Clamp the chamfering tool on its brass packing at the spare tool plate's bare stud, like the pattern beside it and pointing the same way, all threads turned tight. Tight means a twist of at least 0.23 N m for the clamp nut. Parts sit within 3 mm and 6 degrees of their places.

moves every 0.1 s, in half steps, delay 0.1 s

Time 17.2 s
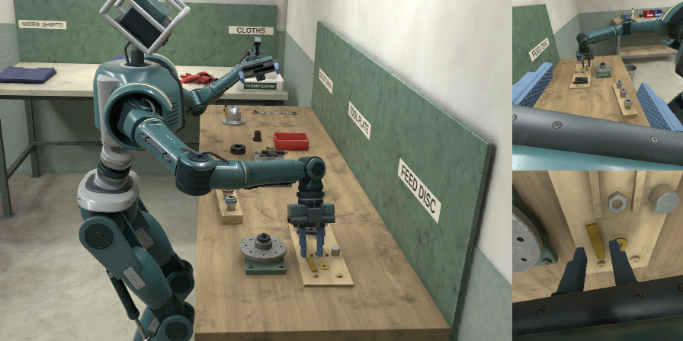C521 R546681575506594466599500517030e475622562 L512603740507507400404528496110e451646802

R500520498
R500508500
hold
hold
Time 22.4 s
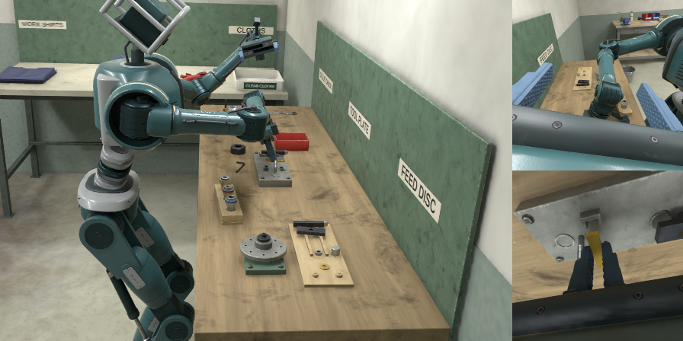C521 R525673723534594503492500600013e505619647 L511588755507507400404528496110e454636805

hold
hold
hold
R500504500
R500510500500498498500
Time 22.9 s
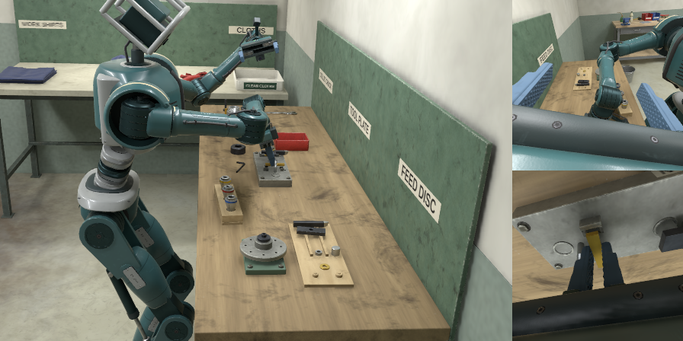C521 R525675723534594503492500600013e505620647 L511588755507507400404528496110e454636805

R498514500
R498514500
R498514500
R498516500
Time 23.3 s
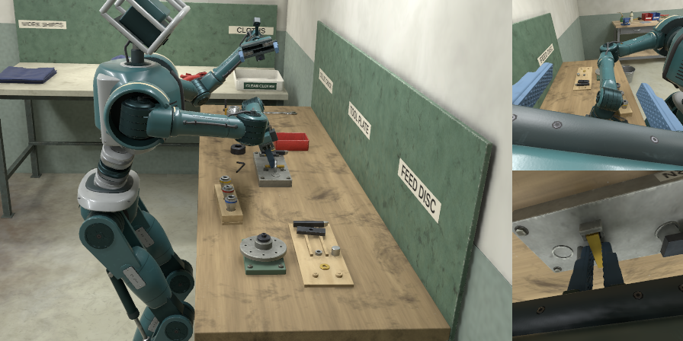C521 R525677723535594503491500600013e505621647 L511588755507507400404528496110e454636805

hold
hold
hold
R500492502499500490500
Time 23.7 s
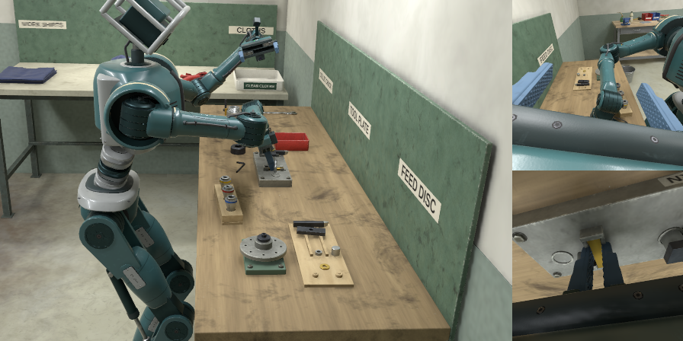C521 R525680723535594503491500600013e505622647 L511588755507507400404528496110e454636805

R500486502501500480500
R498492502503500482500
R496504499
R496512499
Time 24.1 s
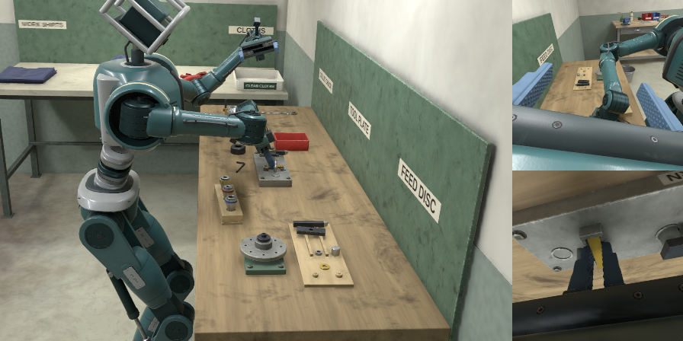C521 R525678723544590504492500600013e505620647 L511588755507507400404528496110e454636805

R496514499
hold
hold
R496510499
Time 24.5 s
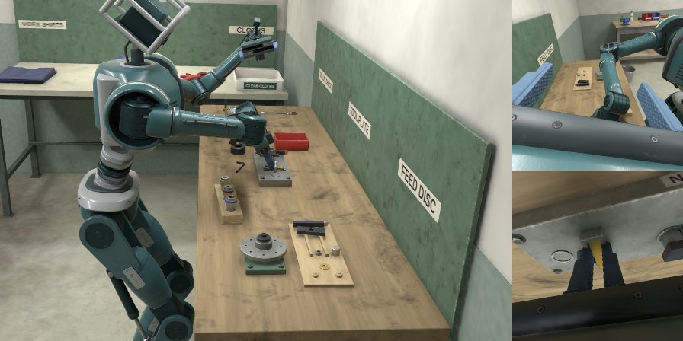C521 R525679723544590504492500600013e505621647 L511588755507507400404528496110e454636805

hold
R496508499
R496498499
R496490499
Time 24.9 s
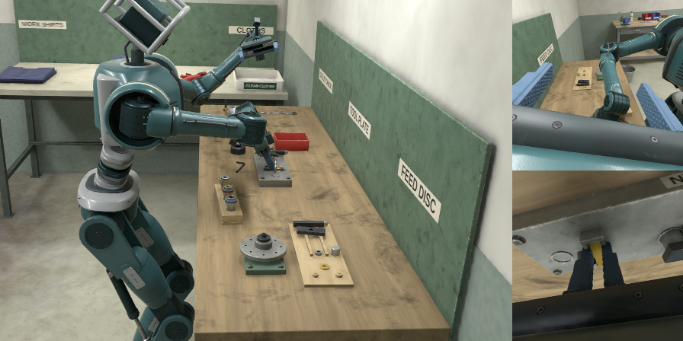C521 R525679723544590504492500600013e505621647 L511588755507507400404528496110e454636805

R494492501
R494502501
R494512501
R494516501
